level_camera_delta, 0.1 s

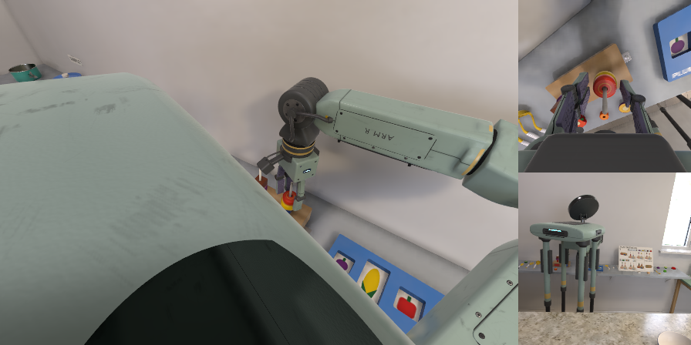R 78 440 366, 0 100 0, 41 0 -91, 52. Base. Camera 550, 0 70 71, 100 0 0

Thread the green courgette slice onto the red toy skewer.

R500494500
